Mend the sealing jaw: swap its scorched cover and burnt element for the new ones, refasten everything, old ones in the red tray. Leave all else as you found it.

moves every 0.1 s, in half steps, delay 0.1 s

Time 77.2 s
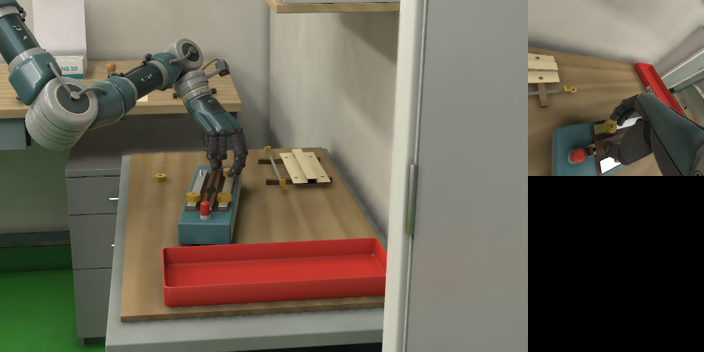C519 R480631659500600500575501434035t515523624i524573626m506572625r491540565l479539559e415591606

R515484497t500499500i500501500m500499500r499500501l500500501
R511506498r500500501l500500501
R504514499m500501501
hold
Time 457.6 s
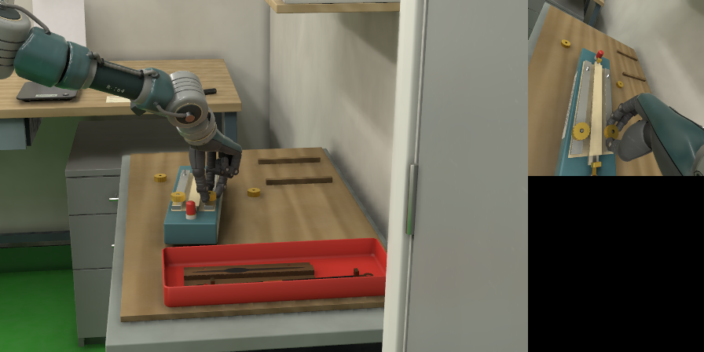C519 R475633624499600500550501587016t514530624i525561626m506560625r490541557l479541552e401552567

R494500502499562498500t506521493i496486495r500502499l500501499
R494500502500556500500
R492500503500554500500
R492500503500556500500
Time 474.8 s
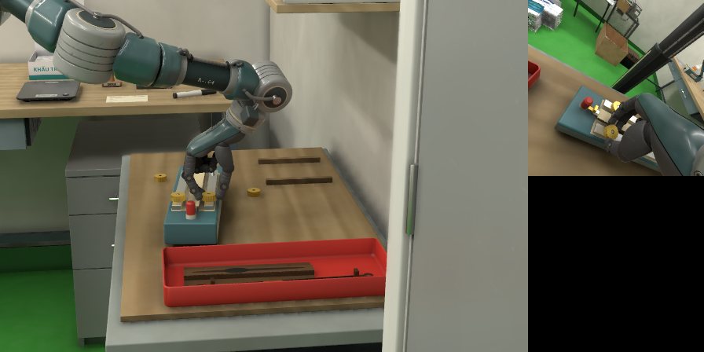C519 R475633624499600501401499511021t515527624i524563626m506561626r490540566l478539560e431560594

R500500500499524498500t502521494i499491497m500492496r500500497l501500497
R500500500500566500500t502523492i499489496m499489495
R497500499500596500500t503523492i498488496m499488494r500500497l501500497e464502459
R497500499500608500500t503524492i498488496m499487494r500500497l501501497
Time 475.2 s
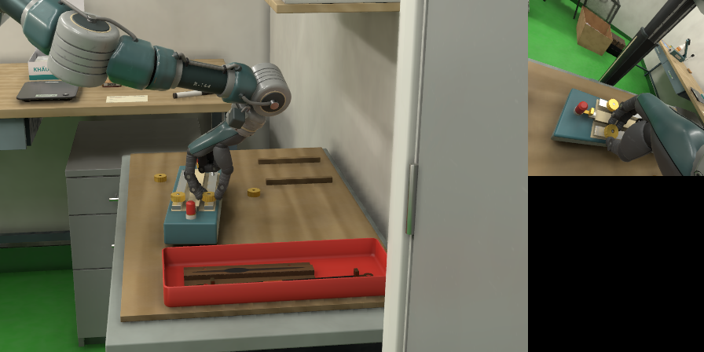C519 R475633624499600501409499540016t514531624i524563625m506561625r490540563l479539557e429561592

R496500501500610500500t504524491
R496500501500610500500r500500497l500500498
R496500501500608500500t505524491l500500498e427482436
R496498501500608500500r500501497l500500498
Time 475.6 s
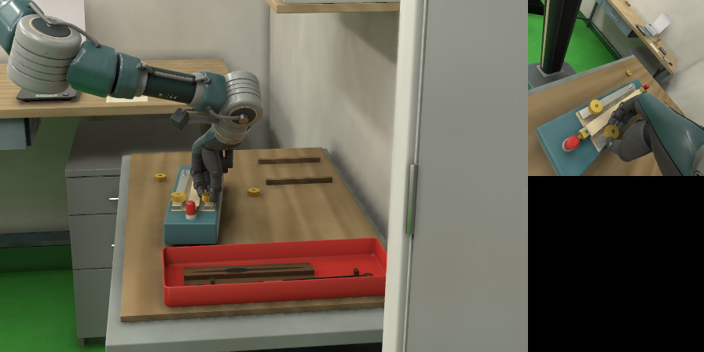C519 R475633624499600500464499593016t513531624i524562625m506561625r490540560l479539554e416561580

R496498501500608500500
R496500501499604498500
R494500502499594498500i497487495r500501498l500501499
R494500502500578500500
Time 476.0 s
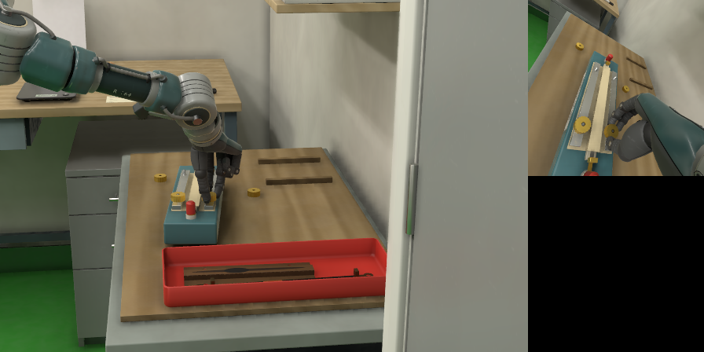C519 R475633623499600500538501593016t514531624i524563625m506561625r490541558l479540552e402555568

R495500503500566500500
R495498503500560500500r499501499l500501499
R495498503501554497500
R495500503499552498500
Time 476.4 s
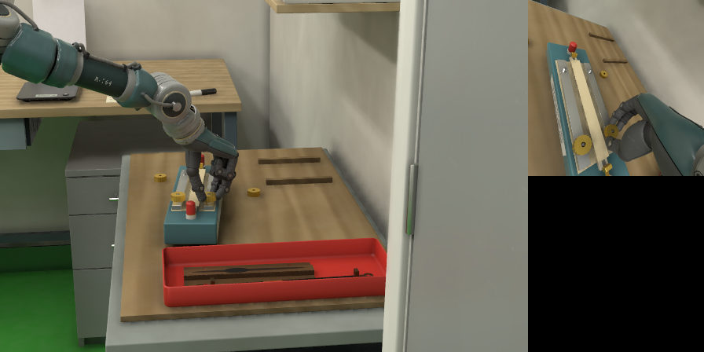C519 R475633623499600500576501565016t514531624i523563625m506561625r490542556l478541551e397550565

R495500503500554500500
R495500503500562500500
R496500505500572500500e503524508
R496500505500586500500
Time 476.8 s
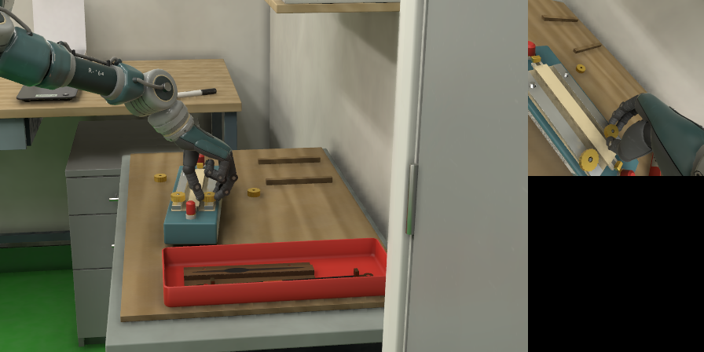C519 R474633624499600500596501528016t514531624i523563625m506561625r490542556l478541551e395552564

R498498504500590500500
R498498504499558498500
R498498504499522498500
hold
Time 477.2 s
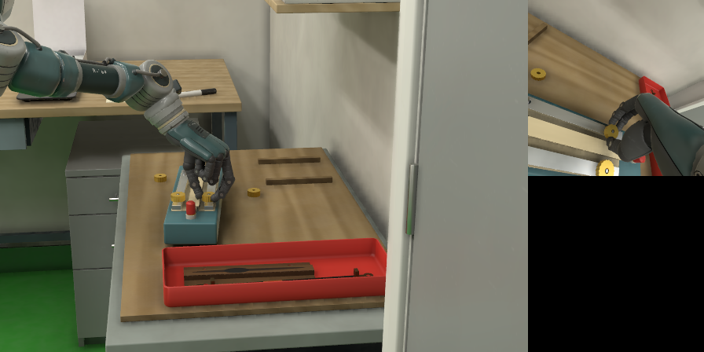C519 R474633624500600500598500480016t513531624i523563625m506561625r490542556l478541551e397560568

hold
Rt506523491r500501500
hold
R498498504
R496498505
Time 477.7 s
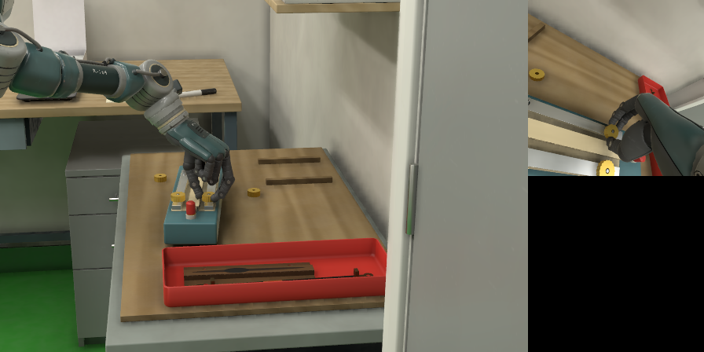C519 R474633624500600500598500479016t514531624i523563625m506561625r490543556l478541551e398560568

hold
hold
R496498505500528500500t507524491
R496498505500550500500m500487494
R497498507500540500500i498486495
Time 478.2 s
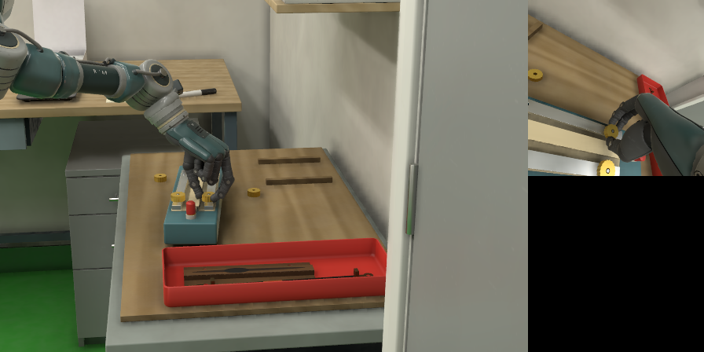C519 R474633624500600500596500473016t514531624i523563625m506561625r490543556l478541551e398562569

hold
Rt506525491
hold
R499498506500504500500
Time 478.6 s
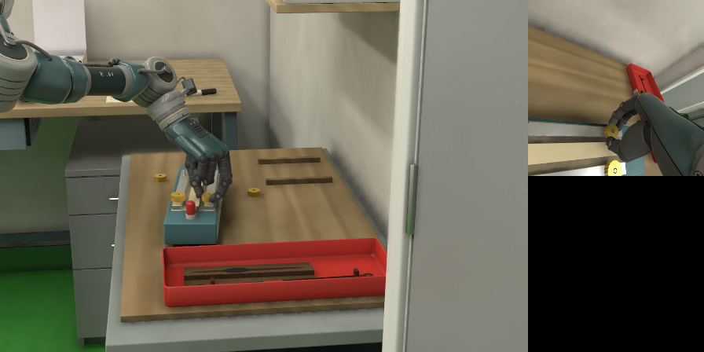C519 R474633624500600500590500456016t514531624i523563625m506561625r490543556l478541551e400565572

R499500506500528500500
R499498506502548499500
R497498507502538499500
R496498505500516500500
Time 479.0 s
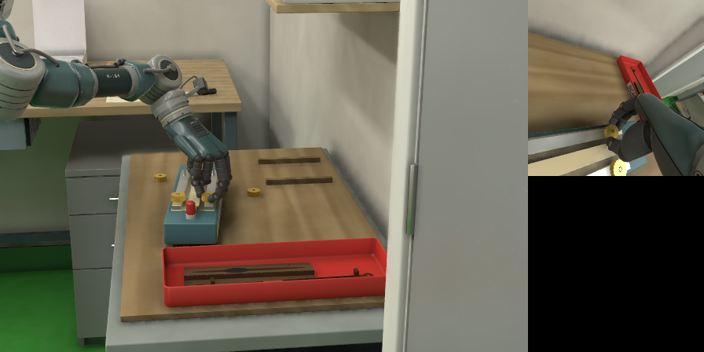C519 R475633624500600500579501438016t513531624i523563625m506561625r490543556l478541551e402569575

Rt509525490m499486493
hold
R499498506500504500500
R499498506500528500500e515512516
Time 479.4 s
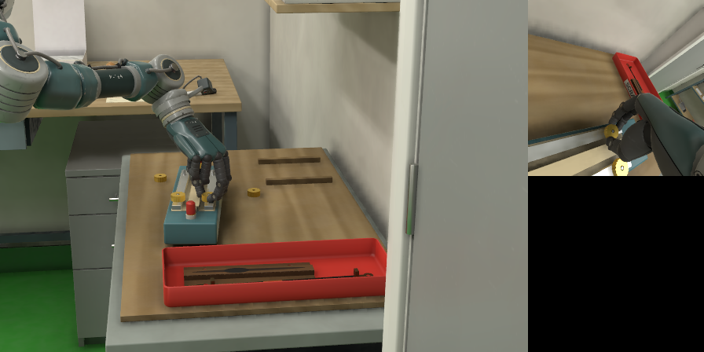C519 R474633624499600500577500436016t514531624i523563625m506561625r490543556l478541551e403571576

R499498506500548500500
R499498506500538500500
hold
hold
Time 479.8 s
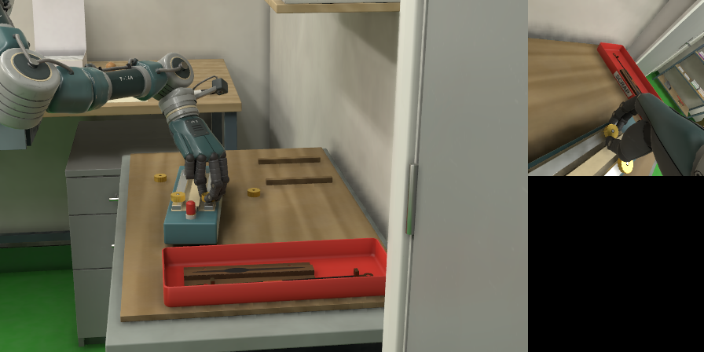C519 R474633624499600500559500419016t515531624i523563625m506561625r490543556l478541551e406574581

Rt505520493i499489496m499489495
Rt501507498i500496499m500496499
Rt500499500i500501500m500501500
Rt500499500
Rt501498500i499502500m500502500
Rt501498500i500502500m500502500
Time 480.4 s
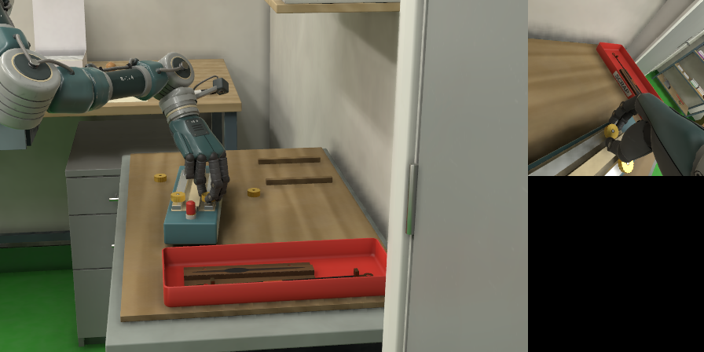C519 R474633624499600500559500419020t515529624i524565625m506563625r490543556l478541551e407575581

Rt501494500i500506500m500507500r500499501l500499501
Rt500494500i500506500m500508499r500500503l501497503
Ri500504500r500499504l501498505
Ri500501500m500502500r500497505
